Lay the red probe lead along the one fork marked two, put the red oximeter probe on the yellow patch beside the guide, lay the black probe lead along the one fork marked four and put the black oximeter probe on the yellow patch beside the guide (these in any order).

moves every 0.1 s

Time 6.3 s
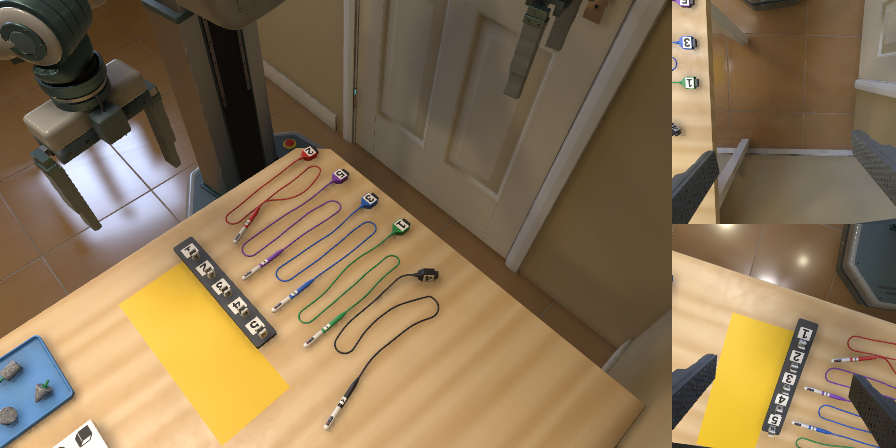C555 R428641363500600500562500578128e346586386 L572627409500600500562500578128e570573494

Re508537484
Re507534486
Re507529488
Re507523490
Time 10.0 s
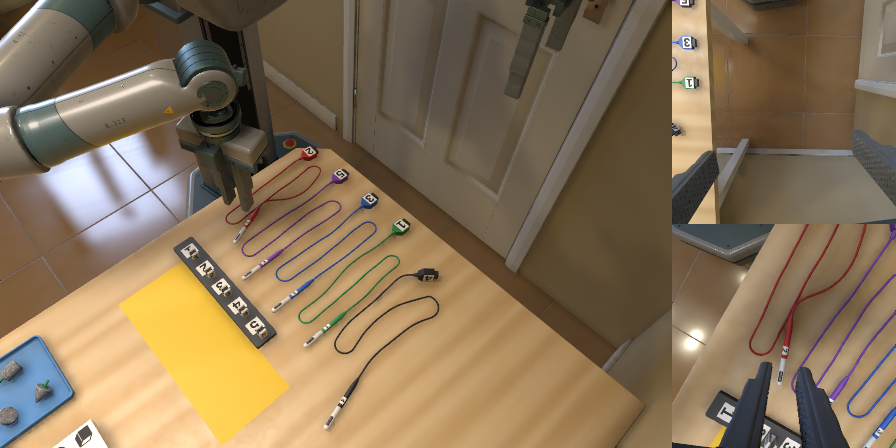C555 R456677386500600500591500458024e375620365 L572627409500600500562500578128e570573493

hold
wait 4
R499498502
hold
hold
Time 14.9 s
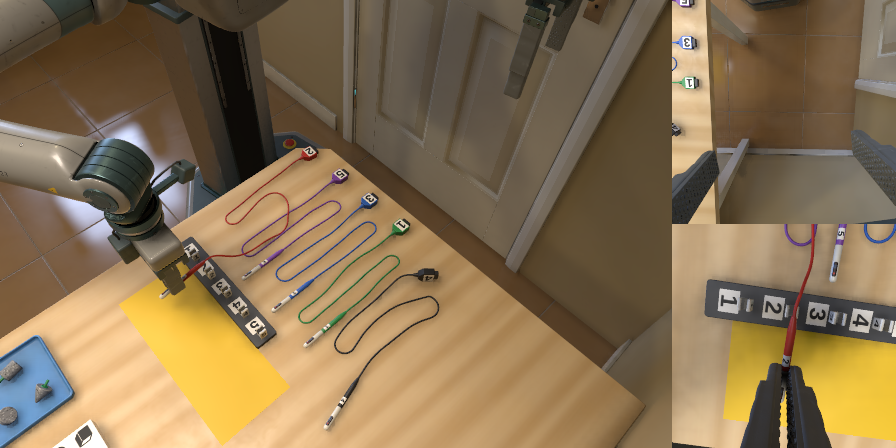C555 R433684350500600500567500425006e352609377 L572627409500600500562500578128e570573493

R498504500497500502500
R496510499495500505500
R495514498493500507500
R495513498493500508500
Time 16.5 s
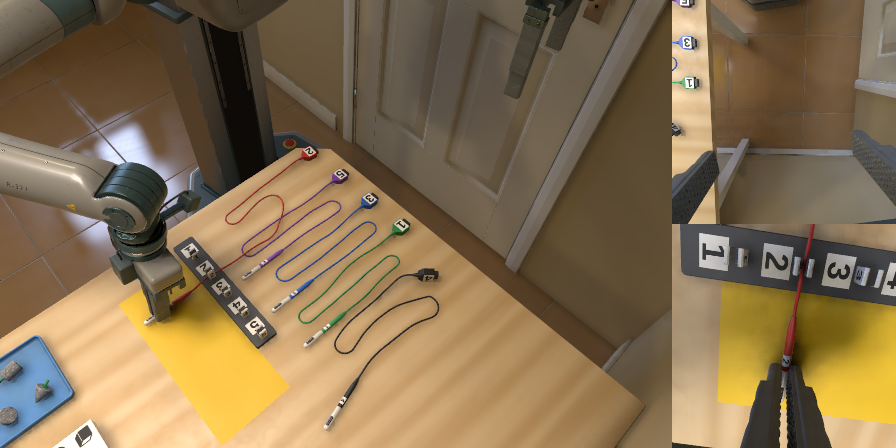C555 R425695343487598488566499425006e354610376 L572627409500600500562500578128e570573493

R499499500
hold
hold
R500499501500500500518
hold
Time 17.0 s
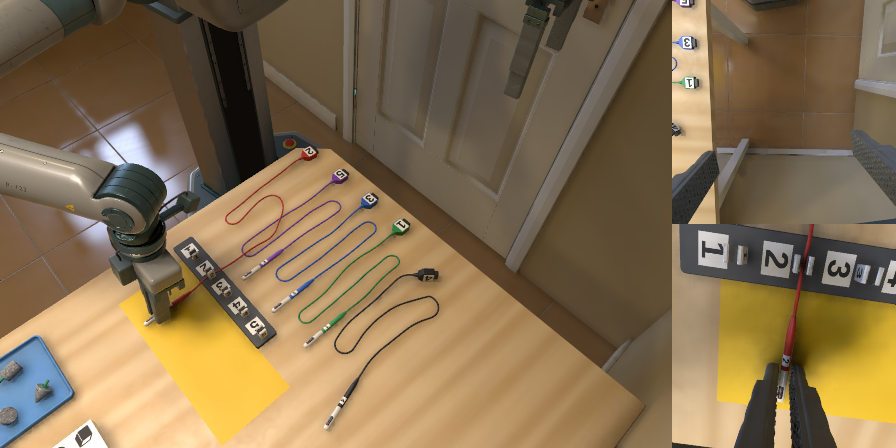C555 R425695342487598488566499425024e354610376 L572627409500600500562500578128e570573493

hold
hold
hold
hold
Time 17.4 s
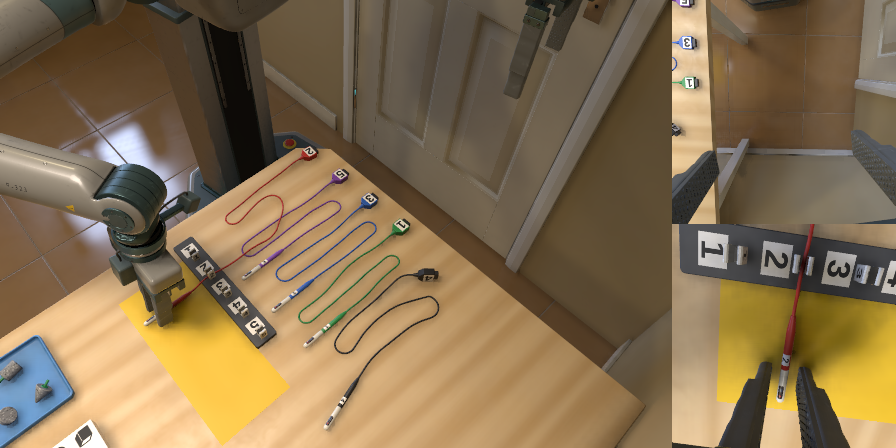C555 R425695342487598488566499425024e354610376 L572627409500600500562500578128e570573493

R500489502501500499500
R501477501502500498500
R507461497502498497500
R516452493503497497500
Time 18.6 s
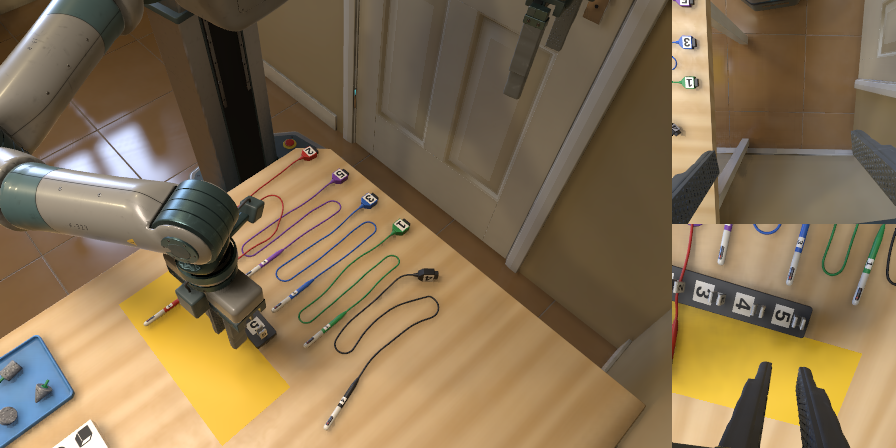C555 R461677325496600497577501436024e384621361 L572627409500600500562500578128e570573494

R565500468502494497500
R565500468502494497500e576507486
R564500469501494498500e577503490
R562500470501495499500e577498495
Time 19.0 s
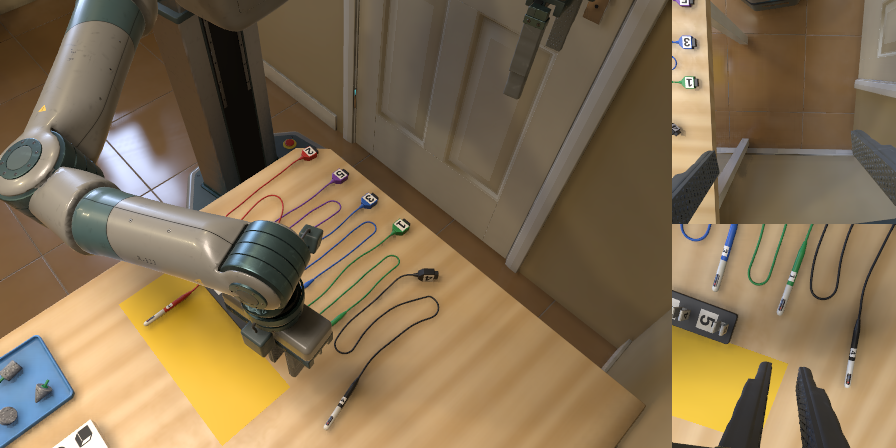C555 R482678314499600501581501442024e407624357 L572627409500600500562500578128e570573494

R555500473500496499500 L499499502
R546500477499497499500
R533499483
R522499489
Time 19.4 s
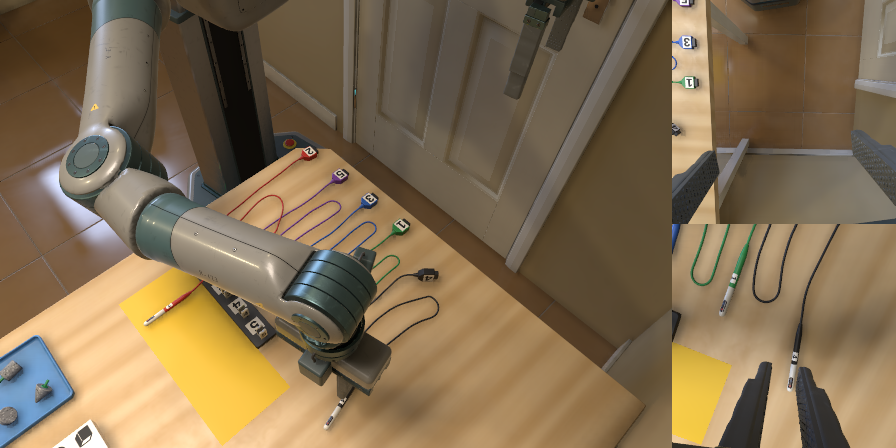C555 R497678307500600501583501444024e428623357 L572627409500600500562500578128e570573494

R512499494
hold
hold
hold
hold
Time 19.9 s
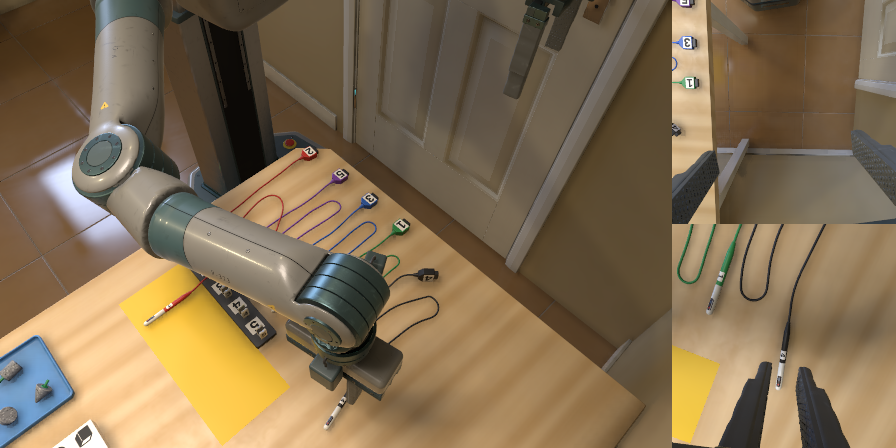C555 R499678306500600500583500444024e432622357 L572627409500600500562500578128e570573494

R500509503
R501519504
R501530504
R502535504499499500500
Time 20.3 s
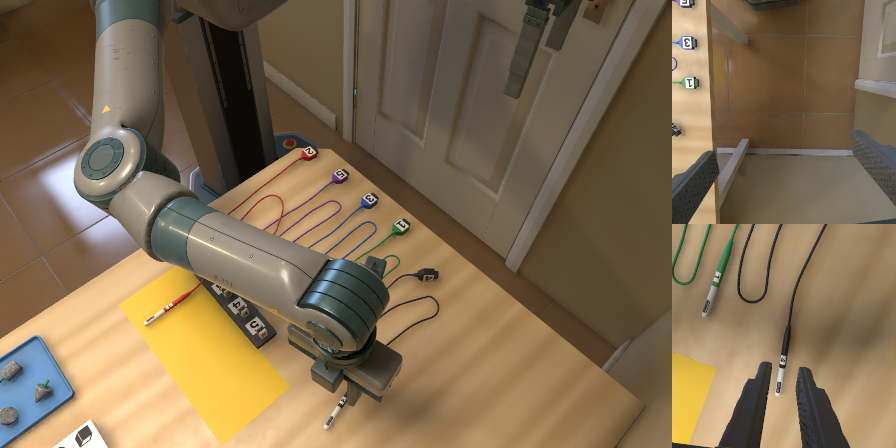C555 R500683306500600500583500444024e432625358 L572627409500600500562500578128e570573494

R501532504
R501527503
R500519502500500500500
R500514502
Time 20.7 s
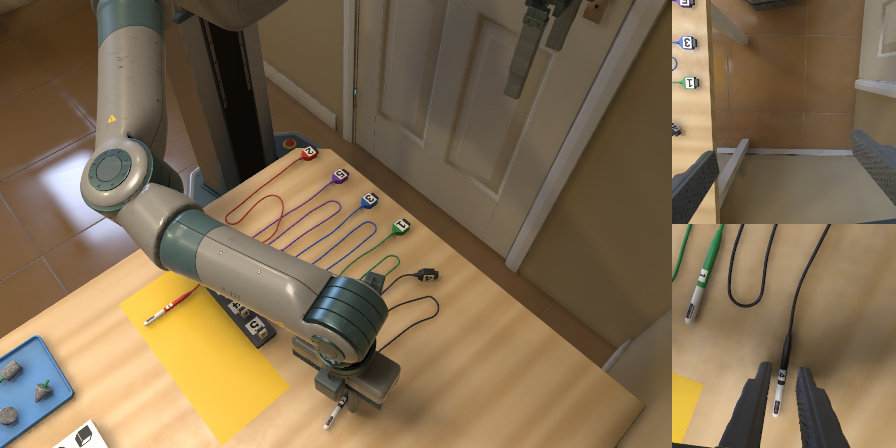C555 R500693307500600500584500445024e431630358 L572627409500600500562500578128e570573494

R500508502
hold
hold
hold
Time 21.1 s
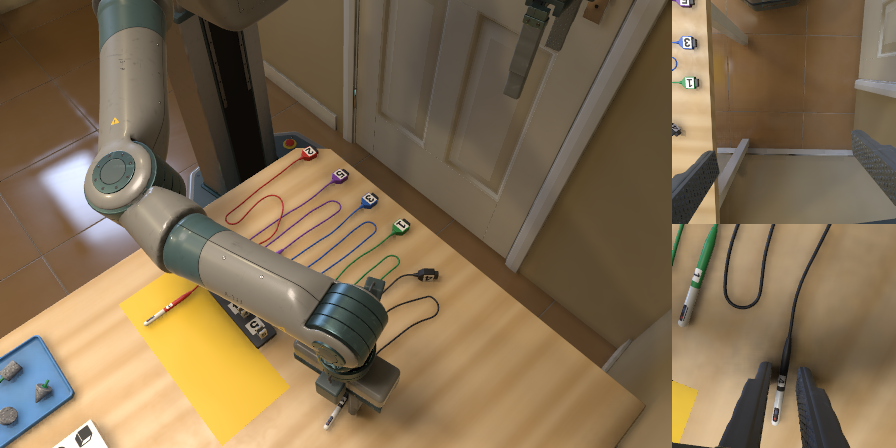C555 R500695307500600500583500445024e432631359 L572627409500600500562500578128e570573494

hold
R499498501500500500476
hold
hold
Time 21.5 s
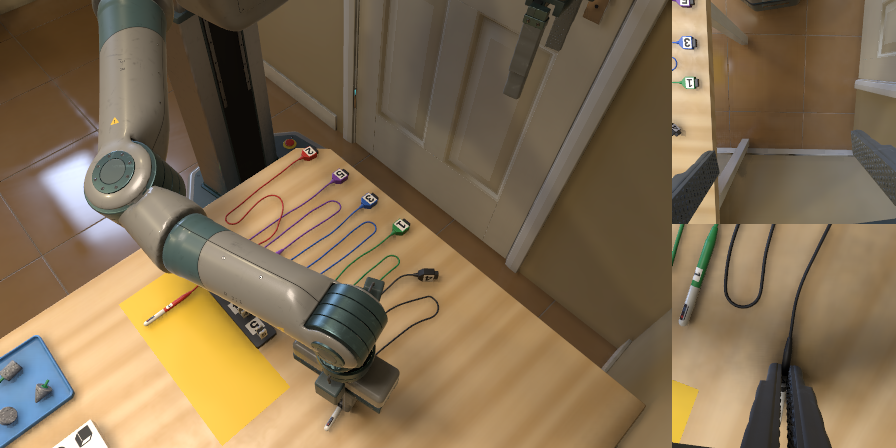C555 R500695307500600500583500445006e432631359 L572627409500600500562500578128e570573494

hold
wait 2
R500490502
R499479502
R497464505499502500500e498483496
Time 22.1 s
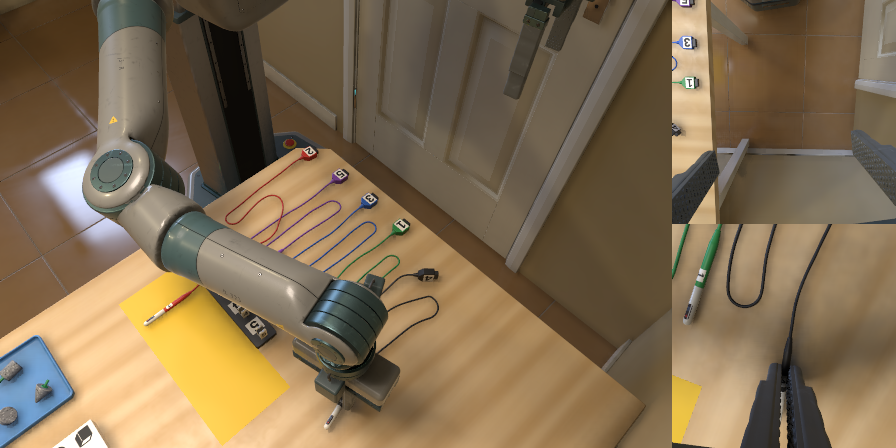C555 R500692307500600500583500445006e432630358 L572627409500600500562500578128e570573494

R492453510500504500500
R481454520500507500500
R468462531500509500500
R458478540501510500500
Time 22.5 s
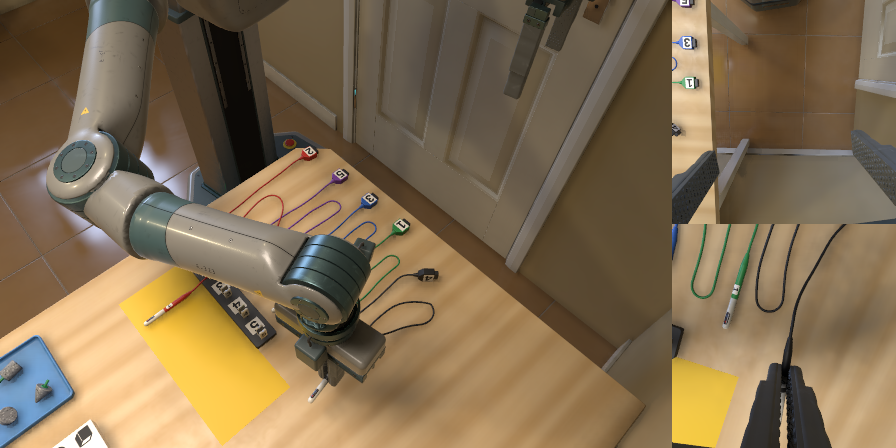C555 R495680311500600499580499440006e423625357 L572627409500600500562500578128e570573494

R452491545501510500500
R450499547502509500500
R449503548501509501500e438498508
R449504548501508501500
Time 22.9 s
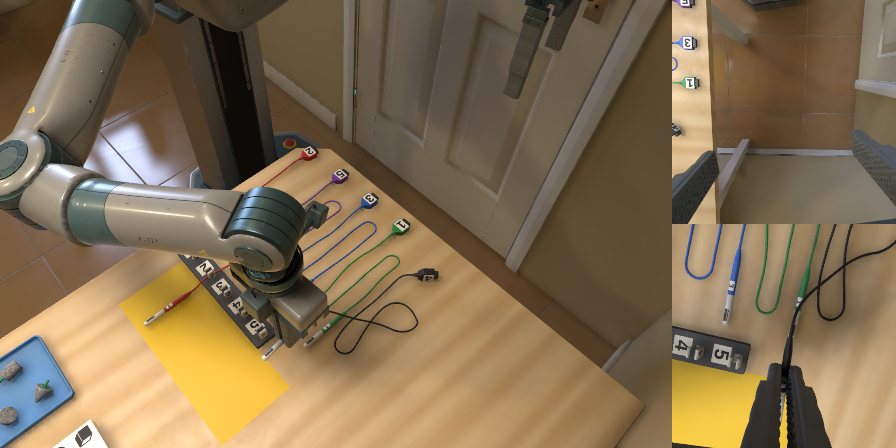C555 R478678327500600498572499431006e402626358 L572627409500600500562500578128e570573494

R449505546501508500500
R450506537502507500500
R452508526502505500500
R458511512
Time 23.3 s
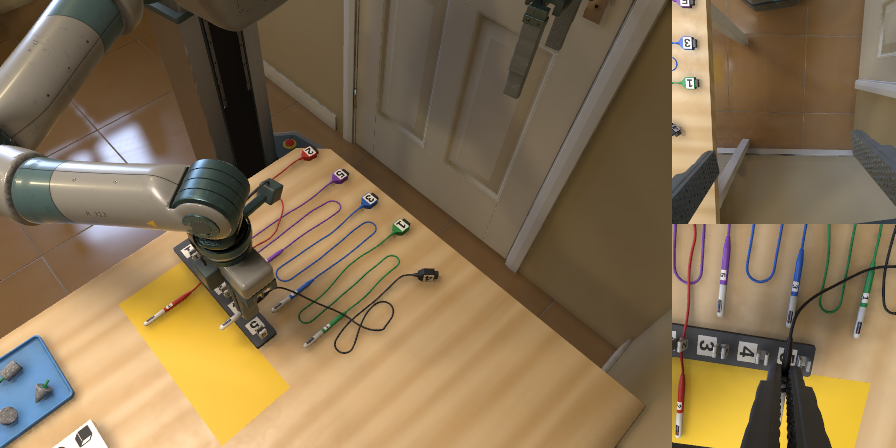C555 R462680337500600499567499426006e383623362 L572627409500600500562500578128e570573494

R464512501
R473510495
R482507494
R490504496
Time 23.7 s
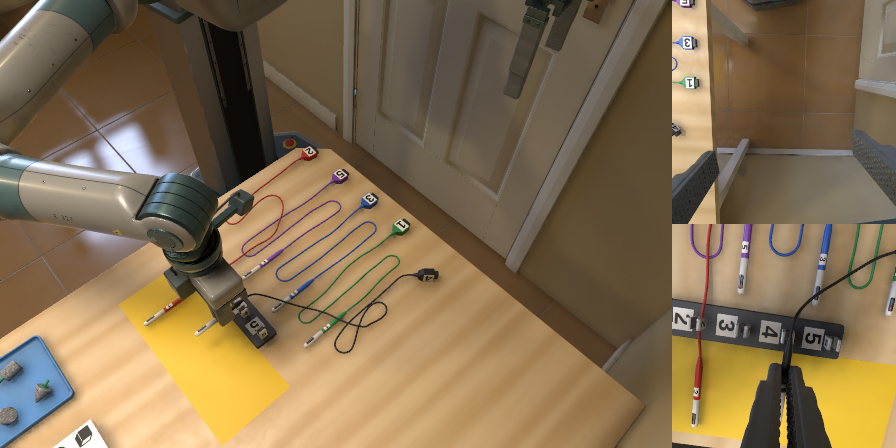C555 R453684336500600500567500426006e374621365 L572627409500600500562500578128e570573494

hold
hold
hold
hold
R497504499501501498500
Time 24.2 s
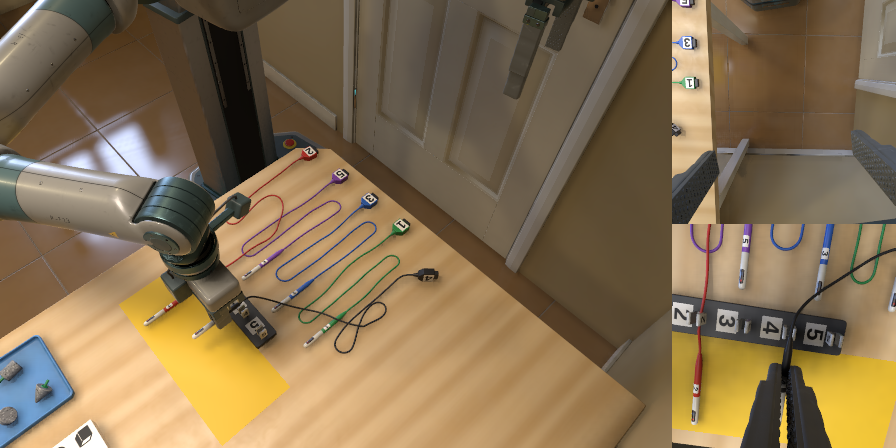C555 R453684335500600500567500426006e373620365 L572627409500600500562500578128e570573494

R494510497502501497500
R493515497503501495500
R494516497503501495500
R496515498503500496500
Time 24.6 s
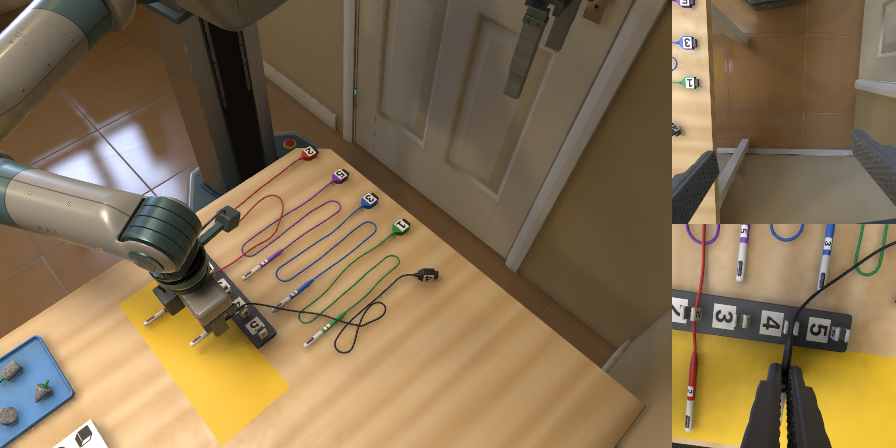C555 R451689334504600503566500425006e370620367 L572627409500600500562500578128e570573494

R496514498502500497500
R494511495
R491508493
R489505491500500499500
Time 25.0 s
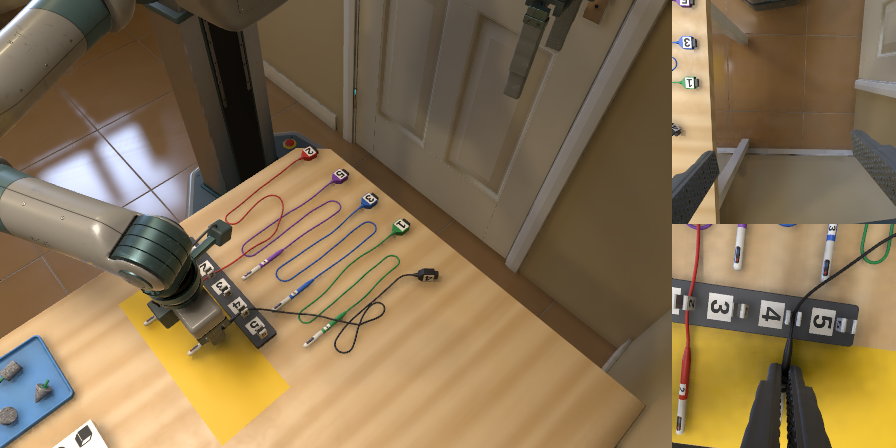C555 R449693332506600505566500425006e369620367 L572627409500600500562500578128e570573494

R488504491
R489504492
R489503493
hold
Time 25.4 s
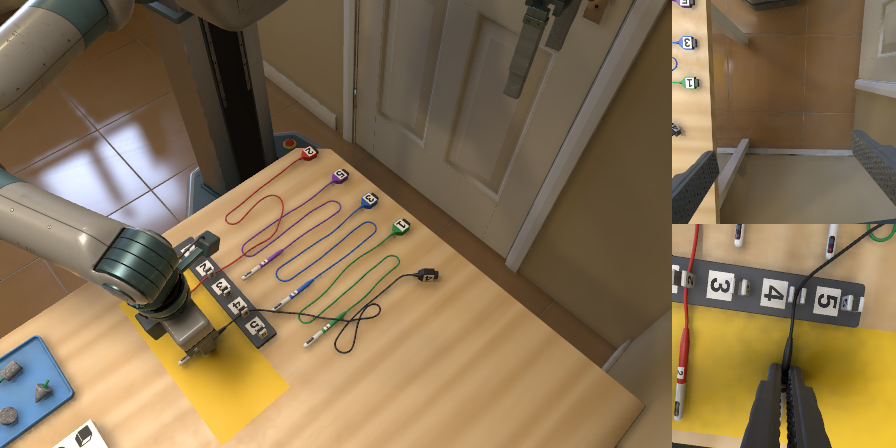C555 R445695329507600505566499425006e367620368 L572627409500600500562500578128e570573494

R496500498
hold
hold
hold
R500498501500500500518
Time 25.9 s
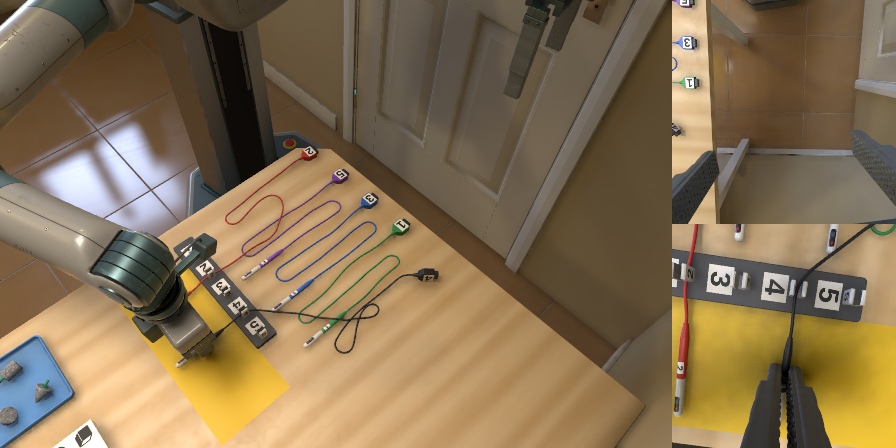C555 R445695328507600505566499425006e367620368 L572627409500600500562500578128e570573494

hold
hold
hold
hold
hold
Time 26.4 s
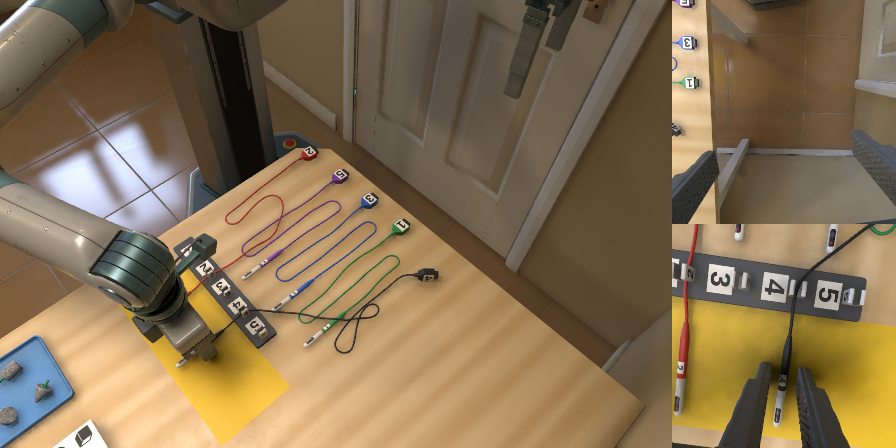C555 R445695328507600505566500425024e367620368 L572627409500600500562500578128e570573494

R500490501
R500479501
R501463502
R502451504
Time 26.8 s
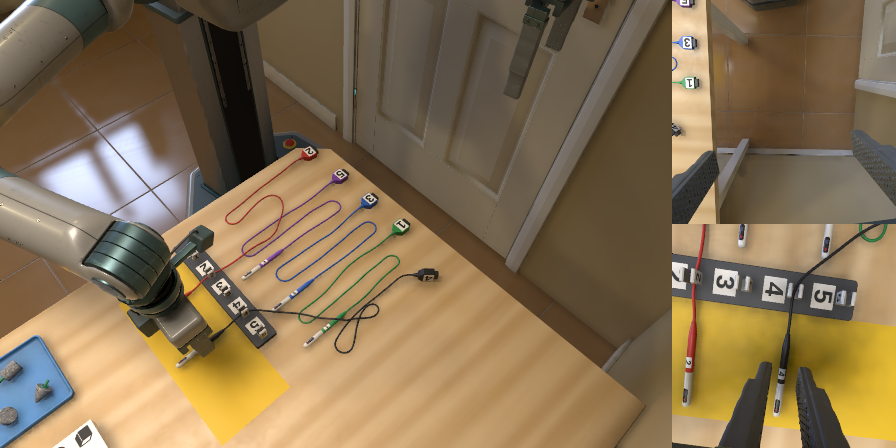C555 R445690328507600505566499425024e367619368 L572627409500600500562500578128e570573494

R508442509
R514439514
R522443520
R527450524
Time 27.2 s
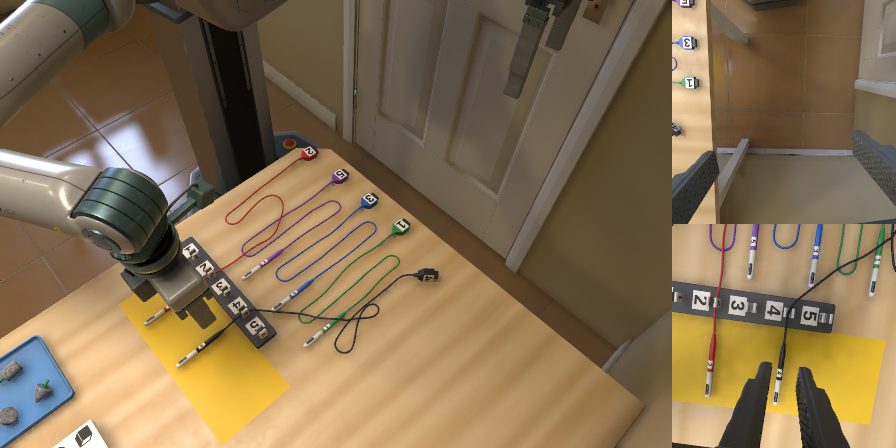C555 R450670332507600505566499425024e369617367 L572627409500600500562500578128e570573494

R528460525
R526470524e523499489
R520479519
R514486514
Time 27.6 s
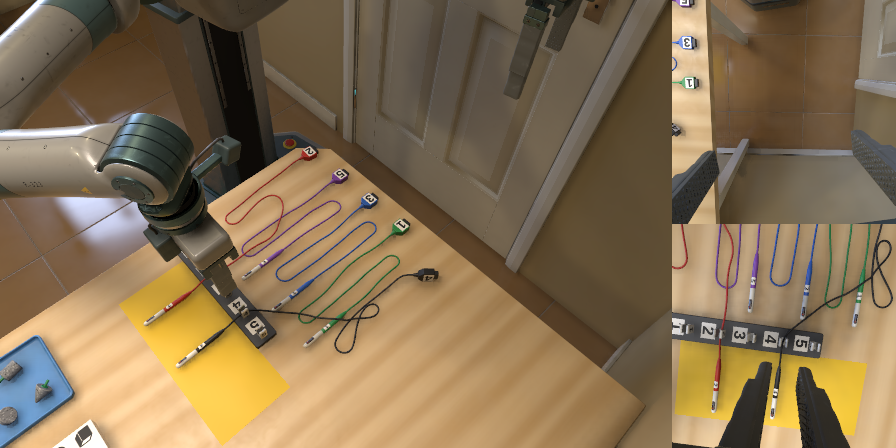C555 R457660339507600505566499425024e375616364 L572627409500600500562500578128e570573493

hold
hold
R501498503
hold
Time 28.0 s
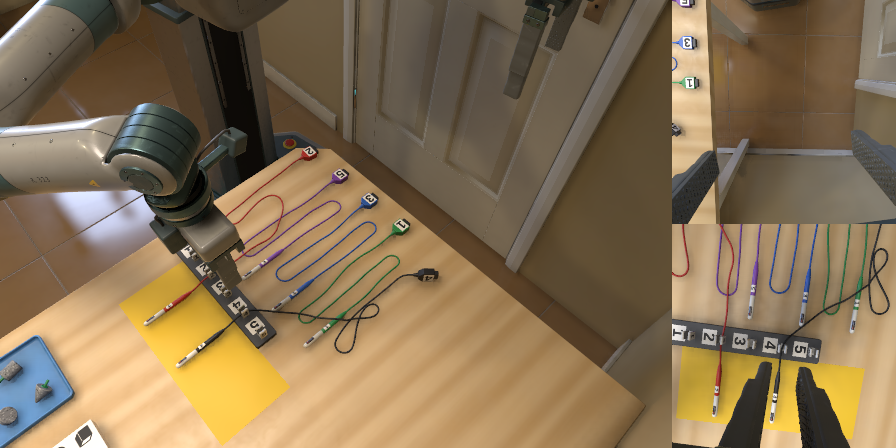C555 R459659341507600505566499425024e377616363 L572627409500600500562500578128e570573493

hold
hold
hold
hold
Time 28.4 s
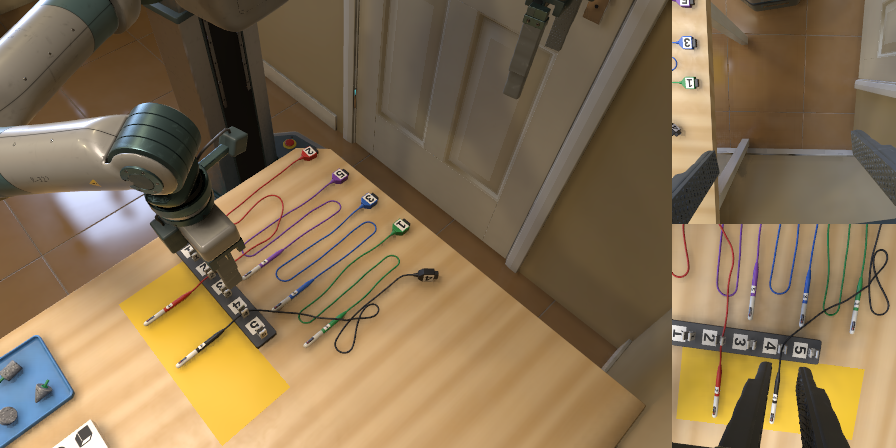C555 R459659341507600505566499425024e377616363 L572627409500600500562500578128e570573494

hold
hold
hold
hold
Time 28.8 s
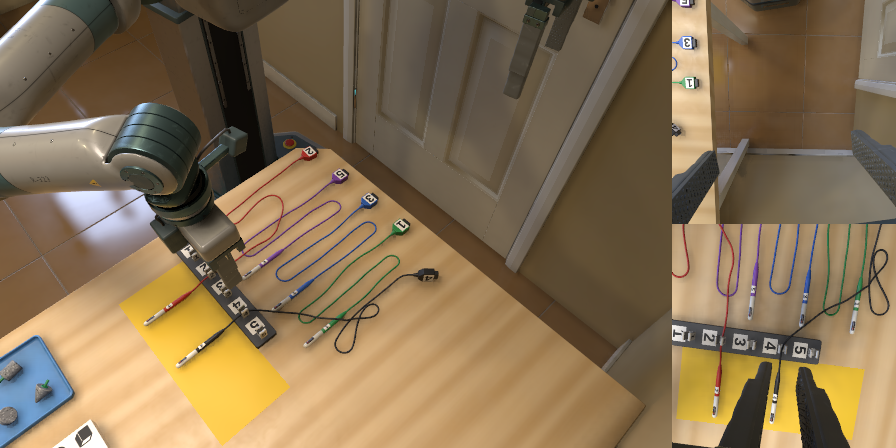C555 R459659341507600505566499425024e377616363 L572627409500600500562500578128e570573494

done
